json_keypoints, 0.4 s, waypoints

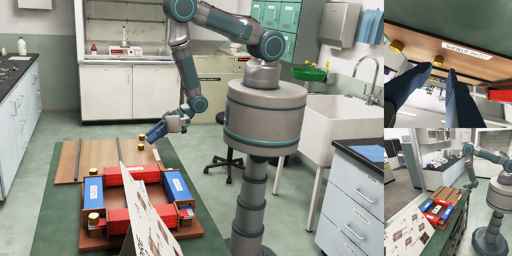R 468 205 947, 72 27 -64, -35 94 1, 36. Base. Camera 172 1477 1492, 9 -93 -35, -99 -12 6
{"arm": {"points": [381.8, 173.2, 1024.1, 477.4, 179.2, 946.6, 458.2, 231.5, 947.0]}, "base": [0.0, 0.0, 0.000]}

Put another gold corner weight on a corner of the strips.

{"arm": {"points": [379.8, 157.7, 1021.4, 475.3, 164.5, 943.8, 455.6, 216.6, 944.1]}}
